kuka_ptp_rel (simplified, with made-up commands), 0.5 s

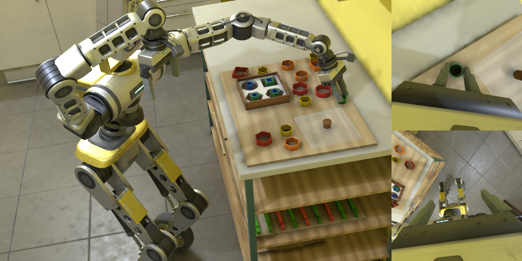R joints 161 28 -115 87 -31 107 -126, 315 -131 417, 0 0 -100, 0 -100 0, 110. L joints 97 53 -115 49 -67 52 -15, 611 500 40, 44 -3 -90, -7 -100 0, 33. Torso joints 335. Base. Camera 1130 -1105 1247, -47 63 -62, 85 52 -11

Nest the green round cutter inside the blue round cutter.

L: PTP_REL {A1 4.18, A2 1.11, A3 -0.06, A4 1.94, A5 -1.72, A6 3.44, A7 1.54}
L: GRIP(30.4)
